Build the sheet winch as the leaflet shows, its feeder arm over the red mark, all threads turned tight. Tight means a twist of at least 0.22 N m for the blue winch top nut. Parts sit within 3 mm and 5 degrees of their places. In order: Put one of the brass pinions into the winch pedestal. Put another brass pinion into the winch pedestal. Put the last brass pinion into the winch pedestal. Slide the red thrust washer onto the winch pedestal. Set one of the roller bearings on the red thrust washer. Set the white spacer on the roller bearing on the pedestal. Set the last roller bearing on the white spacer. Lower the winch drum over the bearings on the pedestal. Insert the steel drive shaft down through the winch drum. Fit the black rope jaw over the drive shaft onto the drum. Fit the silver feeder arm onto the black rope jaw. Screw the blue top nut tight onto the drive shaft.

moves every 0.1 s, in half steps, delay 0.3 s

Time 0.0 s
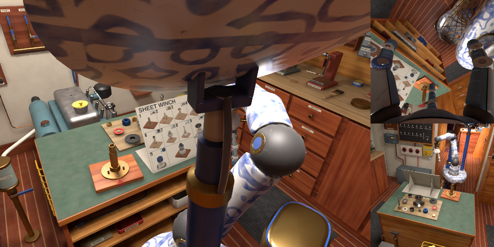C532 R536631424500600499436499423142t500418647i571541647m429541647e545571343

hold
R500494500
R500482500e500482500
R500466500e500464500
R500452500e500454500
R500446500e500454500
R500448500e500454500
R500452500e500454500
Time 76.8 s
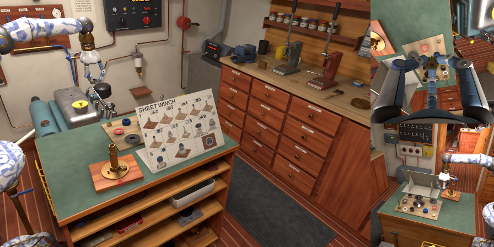C532 R392622539500600500521500598021t500482646i517509645m484509646e330561476

R534564416493514496500
R535566412493512496500
R535566411494512494500
R534566410492514493500
R535564412492514493500
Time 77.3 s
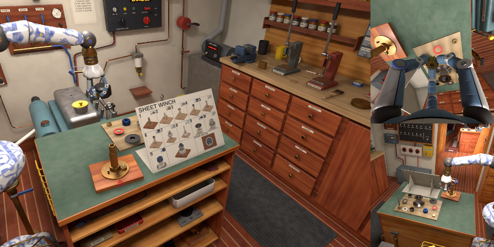C532 R400635522503600495530504595021t500482646i517509645m484509646e329558471

R535566411494514494500
R535566411494512494500t501510495m509493494
R535564412494512494500
R535564412494512494500
R534564414494512494500
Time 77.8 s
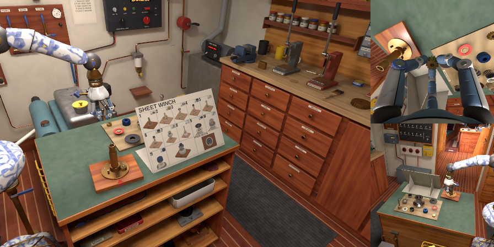C532 R410653500507599489542508591021t500482646i517509645m484509646e333558468

R532560420496510494500
R529552431496508494500
R522540444497506497500
R516532457497504497500
R509522473
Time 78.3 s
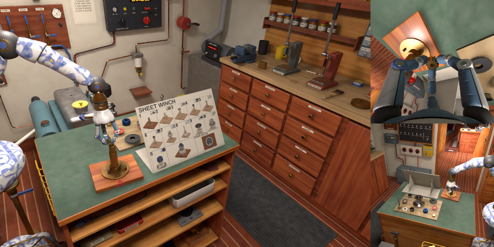C532 R419670478510598483551510585021t500482646i517509645m484509645e342563467

R502516486
R500508494
Re520536528
hold
hold
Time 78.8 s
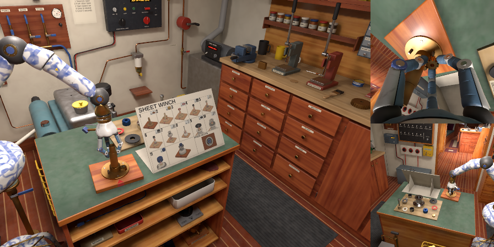C532 R424677469511597480554511583021t500482646i517509645m484509645e347567467

Rt501510496m509494496
R498504493
R499508491
R501510492
R500510494
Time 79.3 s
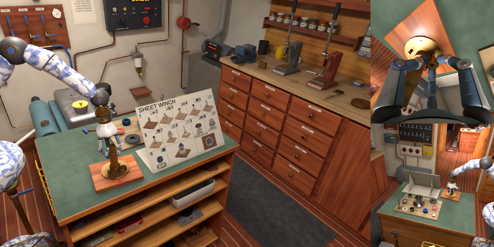C532 R424678469511597480554511583021t500482646i517509645m483509645e347567468

R499512496
R497512495
R497512495
R497512497
R499512497
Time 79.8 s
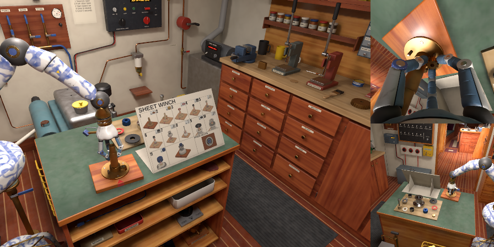C532 R424680468511597480554511583022t500482646i517509645m483509645e348568468

R499512497
R499512496
R497512495
R497512497
R499512497
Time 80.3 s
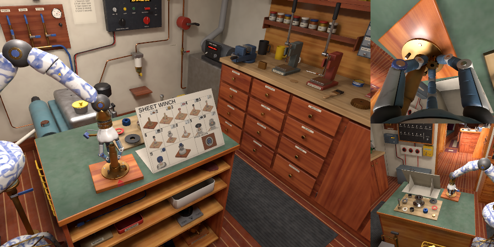C532 R424683468511597480554511583022t500482646i517509645m483509645e350570468

R499514497
hold
R497506497t501510495i490493496m511495495
hold
Rt501510495i492493497
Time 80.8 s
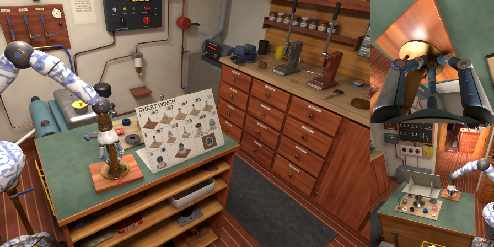C532 R424686467511597480554511583022t500482646i516509645m483509646e351571469

R496502499
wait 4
Rt500506497i496496498m506497497
Rt500501500i499500500m501500500
Rt500499500i501500500m499500500
R497502497t500499500i502501500m499501500
Rt500498499i503501500m499501499
Ri503502501
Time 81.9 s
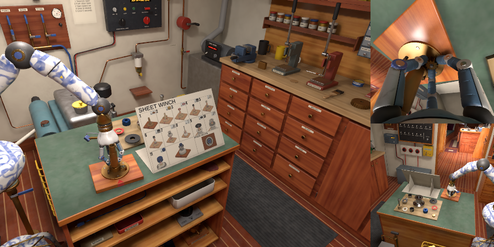C532 R424687468511597480554511583023t500481646i516509645m481510646e351572469

Ri503502501
Rt500499500i504502501
R499496497
R499488496
R499480496t500499500i502501501
R497474497t500498501i501500501m499501501
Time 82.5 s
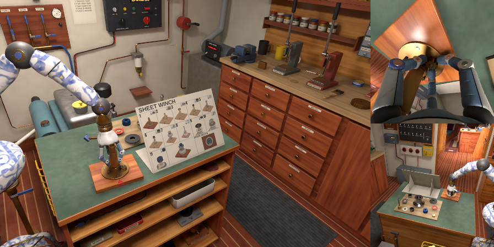C532 R424687468511597480554511583027t500478646i517510644m480511646e351572469

R494472506502502501500i501500501
R488474523i501501501
R479478544504500501500t500498500i501501501m499501500
R472480567506498500500m499501500
R466480584508500501500
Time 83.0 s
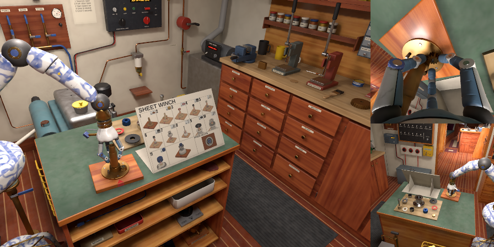C532 R424682468511598481554511583031t500477646i520511646m479511646e349569468

R465484596510500503500
R465486602510500503500
R467490603510500501500
R467494603512500502500
R467496603512500502500i501500500
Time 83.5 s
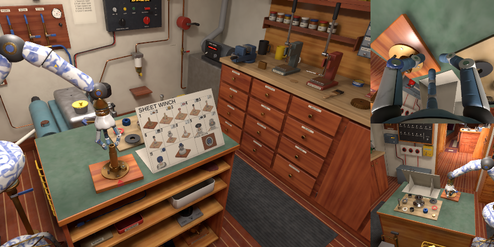C532 R417676487510599486554507584034t500475646i521512647m478512646e343566472

R466500605512498502500
R465502607512498502500
R468506603512500502500
R468510603512500502500
R468514597512500502500
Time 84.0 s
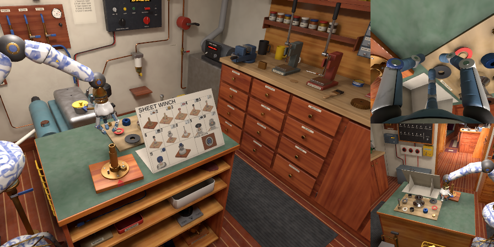C532 R409675515508600495554500584035t500475646i522512647m478512646e339569479

R471520589512500502500
R476524574510500501500
R480530555508498501500
R487530534506498500500
R493524515504500499500
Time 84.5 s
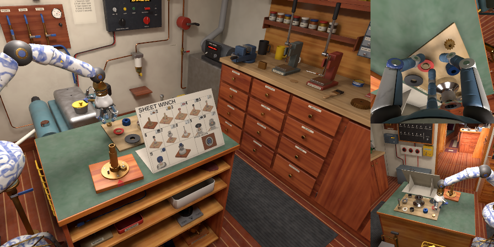C532 R402677540506600503554494584035t500475646i522512647m478512646e338576487

R496516505
hold
hold
R497500495
hold
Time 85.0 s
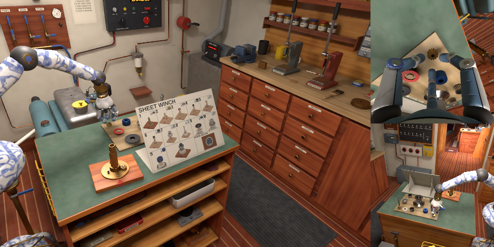C532 R399684551505600508554490584035t500475646i522512647m478512646e339582492

hold
hold
R497498497
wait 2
R497500497
hold
R497502497
R496506499502500501500
R494512500
R494524498
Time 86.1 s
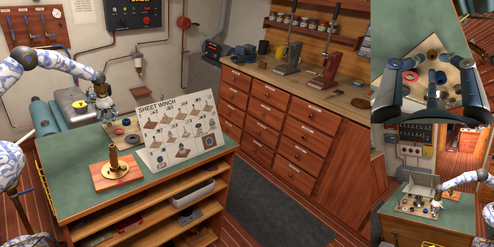C532 R399684551505600508554490584035t500475646i522512647m478512646e339582492

R496532499
R497530497e520566530
R497520495
R497510497
hold
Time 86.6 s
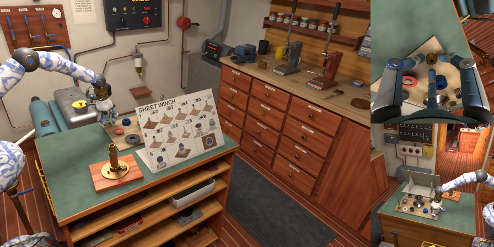C532 R398689552505599509554490584035t500475646i522512647m478512646e340584493

hold
Rt500501500i498499500m502500500
Rt500507500i493496500m506497500
Rt500511500i489494500m510495500
Rt500511501m509494500
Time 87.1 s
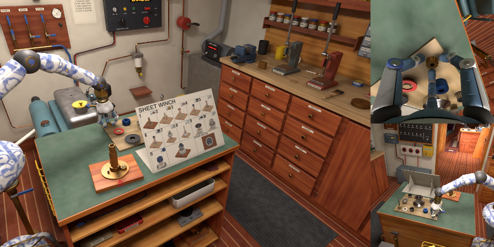C532 R398691552505599509554490584035t500475646i522512647m478512646e339585494

Rt500500499i497499498m503498498
Rt500503496i492495494m508495494
Rt500507494i486492491m513492491
Ri487493493
Rt500509497m511494495
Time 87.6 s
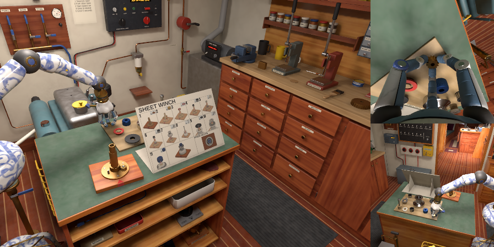C532 R398691552505599509554490584023t500481647i517510648m483510647e339585494

hold
hold
R497490495
R496480492
R497468476503500499500
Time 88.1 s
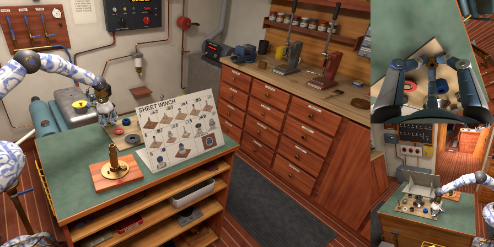C532 R398691552505599509554490584022t500481646i516508646m484509646e339586494

R496462454
R496460427503500499500t500508496i488494494m512493494
R494464408501500498500
R497470394501500498500
R497474387503500499500
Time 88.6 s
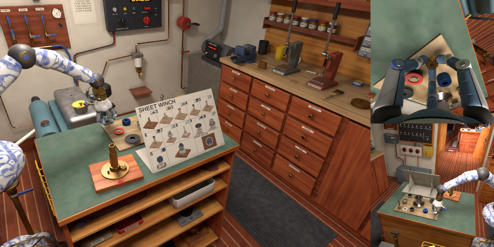C532 R398685546506599510554488584022t500481646i516508646m484509646e338579490

R498478384503500499500
R498482384
R501486387501500498500
R502488385503500499500
R503488381
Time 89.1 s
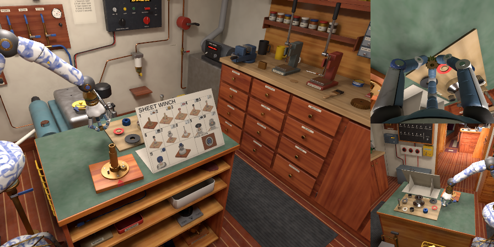C532 R397678519508599513553485583022t500481645i516508646m484509646e335563474

R505490382503500499500
R509492383
R511494384501502498500
R514496385
R518498386503500499500
